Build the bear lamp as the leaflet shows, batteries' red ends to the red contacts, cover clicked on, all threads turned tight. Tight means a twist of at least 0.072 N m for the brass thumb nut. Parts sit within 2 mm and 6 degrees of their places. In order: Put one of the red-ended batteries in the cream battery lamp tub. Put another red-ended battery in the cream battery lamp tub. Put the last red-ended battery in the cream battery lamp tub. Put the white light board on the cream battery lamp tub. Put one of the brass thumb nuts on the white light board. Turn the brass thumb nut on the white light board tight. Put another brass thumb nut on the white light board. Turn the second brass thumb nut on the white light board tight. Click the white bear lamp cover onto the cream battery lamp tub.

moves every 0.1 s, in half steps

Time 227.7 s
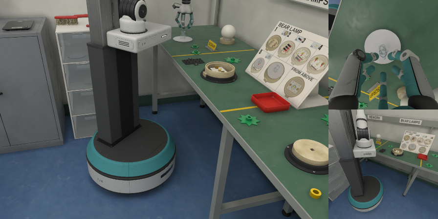C531 R542623742500600500600500494046t500469647i530490646m518525647r482525647l471491647e495507669

R492514503500582500500
R492516503500596500500
R489518502500598500500
R491520501500586500500
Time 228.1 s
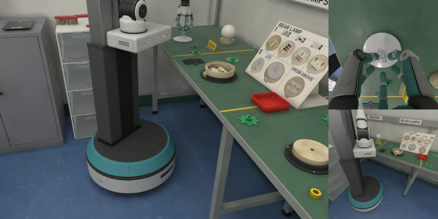C531 R540627743500600499573500432046t500469647i530490646m518525647r482525647l471491647e495508670

R494524502502568499500
R496532501502538499500
R497540499500514500500
R499536498
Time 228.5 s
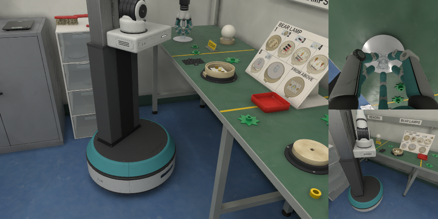C531 R540635744500600499554499416046t500469647i530490646m518525647r482525647l471491647e496511673

R501524497
R499512496
R501504497
hold
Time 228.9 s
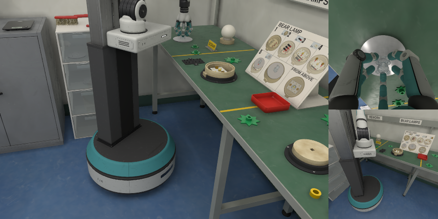C531 R540637744500600500555499416046t500469647i530490646m518525647r482525647l471491647e497512674

hold
R499498498
hold
Rt500502500i499501500m499499500r501498500l502501500
Rt500506500i496502500m497496500r503495500l505502500
Rt500509500i492503500m495493500r505493500l509503500
Rt500510500i490503500m494491500r507491500l511503500
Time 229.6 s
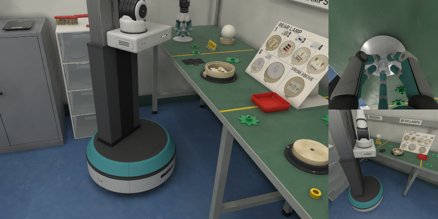C531 R540637744500600500555500416034t500476647i525492647m515521647r485520647l476493647e497512675

Rt500511500i489503500m493490500r507491500l511503500
Rt500505500i489503500m494491500r504495500l506502500
Rt500506500i495502500m497495500r504495500l506502500
Rt500502499i499501499m498498499r502498499l503501499
Rt500507496i493503495m495492494r505493495l510503494
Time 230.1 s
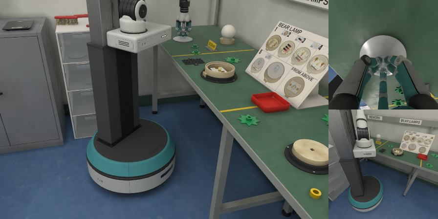C531 R540637744500600500555500416019t500483648i517494648m511515648r490514648l483495648e497512674

Rt500511493i486505491m490486490r509487490l516505490
Rt500510494i486504492m491487491r508488492l515504491
Rr508489493
hold
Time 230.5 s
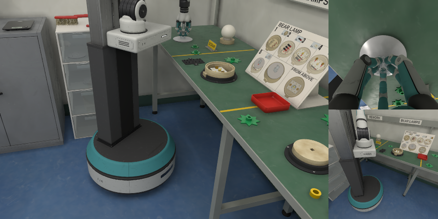C531 R540637744500600500555500416017t500483646i517495647m510514647r491513647l483494647e497512675

Rr508490493
Rm492487492l515505491
R499496498
R499478498
R499456496
R502426489502496499500
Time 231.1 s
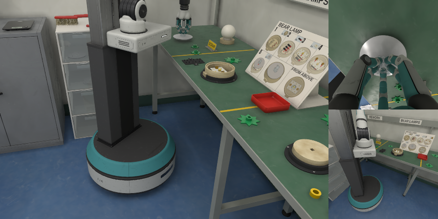C531 R540631743500600500555500416017t500484646i517495647m510514647r491513647l483494647e496510673

R506408474503488498500t500510495i485504492m492486491r508489493l516505491
R516422438512474489500t500511494i483504491m491484490r509488491l518506490
R525452401523460480500t500513493i482505489m490483488r510486490l519506488
R529478379526454470500i481505489m489482488l520507488
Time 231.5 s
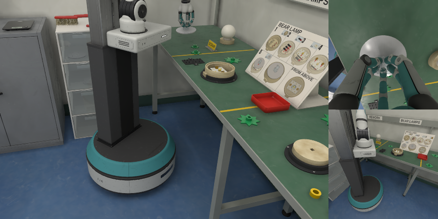C531 R544618729510599513572502431017t500484646i517495647m510514647r491512646l483494647e490498657

R529492376521452464500
R530500378507454468500
R532500379493456478500
R532500379484456484500
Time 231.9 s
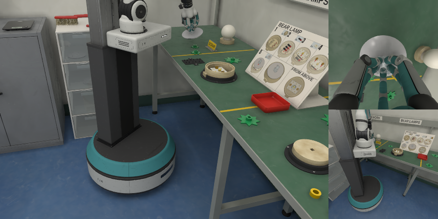C531 R551617703523595522590488459017t500484646i517495647m510514647r491512646l483495647e482489638

R532500379481458486500
R533498378478460489500
R533498378477462491500
R532498379477462494500
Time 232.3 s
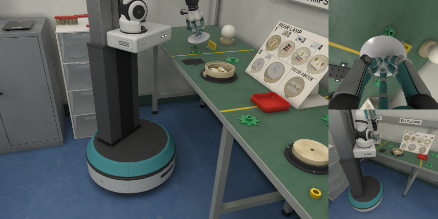C531 R558617677525596516597476489017t500484646i517495647m510514647r491512646l483495647e479487630

R532498379478464496500
R534498380478464496500i480505488m490482488l520506487
R534500380478464496500
R533498378479466495500
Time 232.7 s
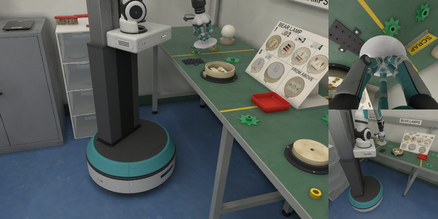C531 R565618651525596508595474519017t500484646i517494647m510514647r491512646l483495647e479487625

R533498378479466495500
R532498379479464495500
R532498379479464495500
R533498378478464496500
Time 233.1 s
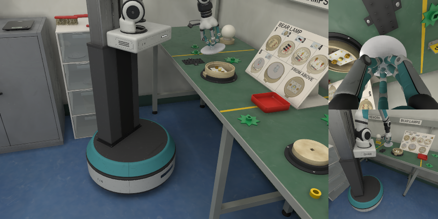C531 R572617625528596502585474547017t500484646i517494647m510514647r491512646l483495647e480487621

R533498378479462502500
R536498379484460518500
R537498380486460533500
R536500386493460536500
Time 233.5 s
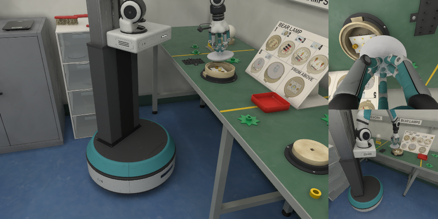C531 R579617600513599499569492572017t500484646i517494647m510514647r491512646l483495647e491490616

R531500399498464533500m491481488l521506487
R519506429500474522500
R510512462498486508500
R503508483498494501500
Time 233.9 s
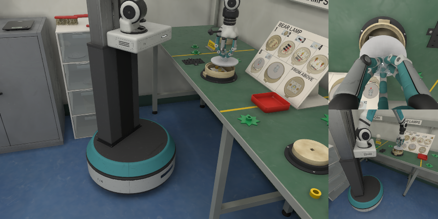C531 R583620587500600500557500582017t500484647i517494647m510514647r491512646l483495647e503495609

R501502494
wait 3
Ri481507488r509487491l521505487
hold
R496498501
hold
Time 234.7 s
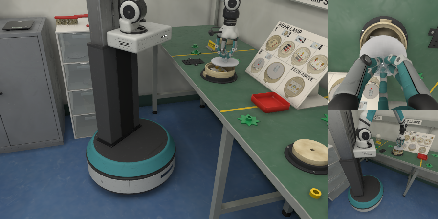C531 R583620587500600500556500583017t500484647i517494647m510514647r491512646l483495647e504496609

hold
hold
R479504495500502500500
R464512490501504502500
R466520489
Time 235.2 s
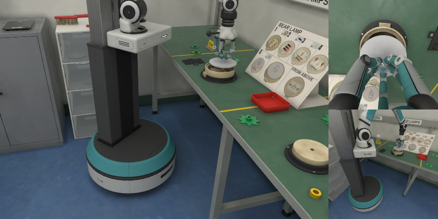C531 R579621586500600500558500582017t500484647i517494647m510514647r491512646l483495647e503495608

R480524492
R489522498
R496514501r508487492l522504487
R497506499
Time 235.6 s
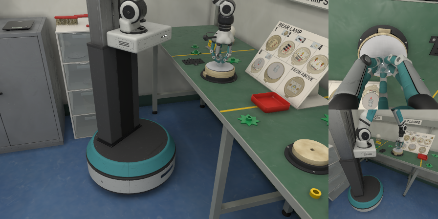C531 R577626585499600500558500582017t500483647i517494647m510514647r491512646l483494647e504496608

hold
R497500499i482507489m488483488r511485489l520507488
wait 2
R497504499
R497508499
R497512499
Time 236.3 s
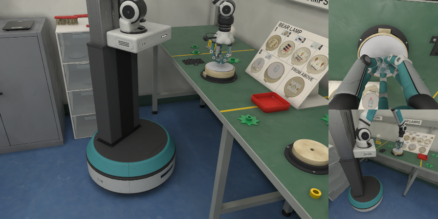C531 R577626585500600500558500582017t500484646i516494647m509514647r491512647l483495647e504496607

R498516501
R498522501
R497526499
R497526499
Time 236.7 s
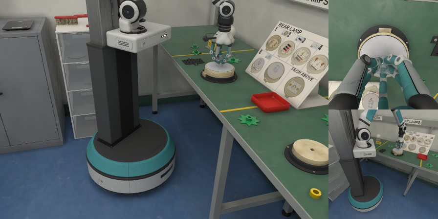C531 R577627585500600499558501581016t500484646i516494646m508515647r491512646l483495647e505496607

R497526499502500499500
hold
hold
R498518501
R498510501
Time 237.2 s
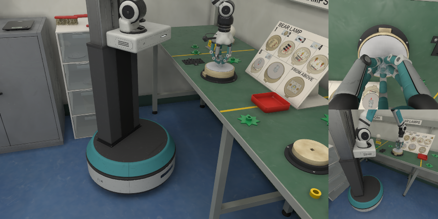C531 R577627585500600499558500581016t500484646i516493646m508515647r491512646l483495647e505496607

R498502501
R497494499
R497490499
R497488499
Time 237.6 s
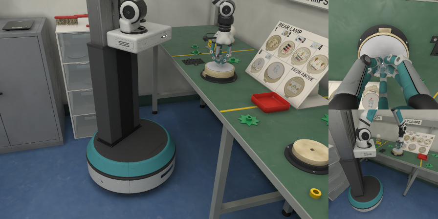C531 R577626585500600500558500581016t500484646i516493646m508514647r491512646l483495647e504496608

R497490499
R497492499
hold
hold
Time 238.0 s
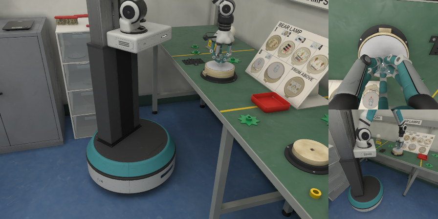C531 R577625585500600500558500581016t500484646i516493646m508514647r491512646l483496647e503496608

hold
R497500499t500507497i491504495m495491495r506492495l510503495
R497504499t500501500i499500500m500499500r500499500l501500500
R497504499t500499500i501500500m500501500r500501500l499500500
Rm500501500r500501500
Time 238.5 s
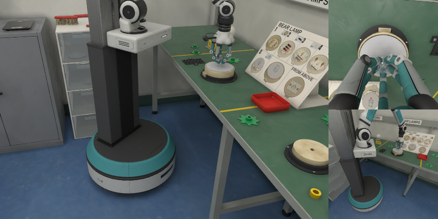C531 R577626585500600500558500581019t500482647i517493647m509515647r490513647l483495648e504496607

Rt500499499i501499499m500501499r500500499l499500499
Rt500499499m501501499r499500499l498499499
Rt500495499i505498499m503504499r497504499l495498500
Rt500492500i508498500m506506500r494509499l492497500
Rt500490500i510498500m508508500r493510500l491496500
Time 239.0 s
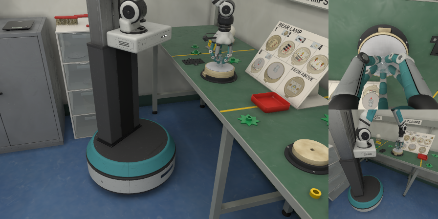C531 R577626585500600500558500581028t500477646i521492646m511518646r487517646l478494647e504496607

Rt500489501i511498501m508509501r493510501l490496500
Rt500489501i511497501m508509501r493509501l489496500
Rt500489500i512497500m508509500r493509500l489496500
Rt500492500m506507500r495507500l491497500
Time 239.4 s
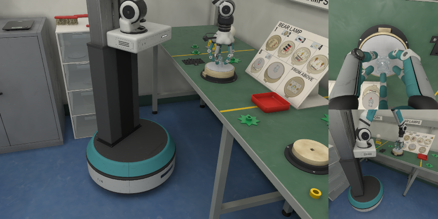C531 R577626585500600500558500581055t500464647i534489647m520529647r479528647l466489647e504496607

Ri505499500
Rt500498500
R497494499
R497490499
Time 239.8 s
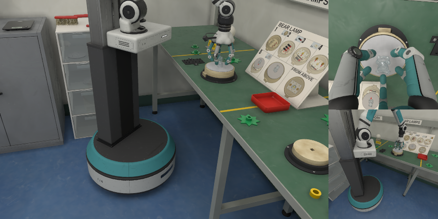C531 R577626585500600500558500581065t500459647i539488647m524533647r476532647l461487647e504496608

R497482499
R497470499
R494450499502500499500
R485430496502500496500
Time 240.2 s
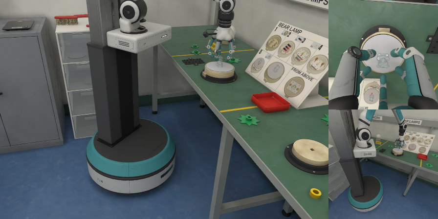C531 R577620585500600501558499581065t500459647i539488647m524533647r476532647l461487647e500494609

R462424487504500485500
R434430477508500476500
R419438473511500470500
R419448473511500470500
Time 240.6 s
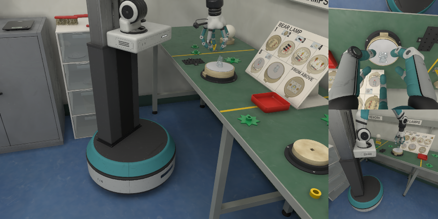C531 R565605581516599506557486581065t500459647i539488647m524533647r476532647l461487647e478487613

R437462478508500476500
R459474487504500485500
R476486492503500493500
hold
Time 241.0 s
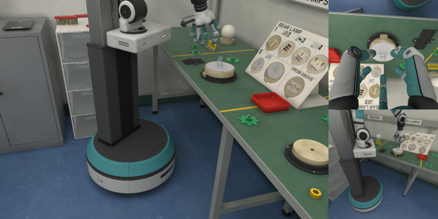C531 R556599578529595510554475580065t500459647i539488647m524533647r476532647l461487647e465485619

R496498498
R499498498500500500500
hold
hold
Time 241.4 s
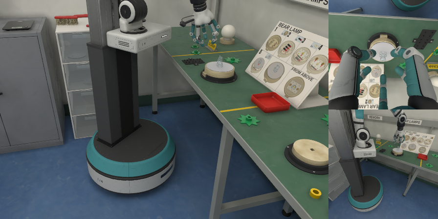C531 R556599578529595510555475580065t500459647i539488647m524533647r476532647l461487647e465485619

hold
hold
hold
hold
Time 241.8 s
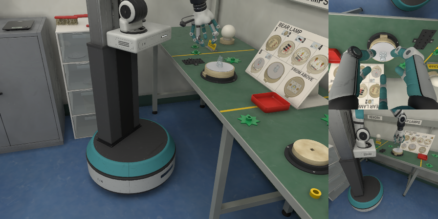C531 R556599578529595510555475580065t500459647i539488647m524533647r476532647l461487647e465485619

done
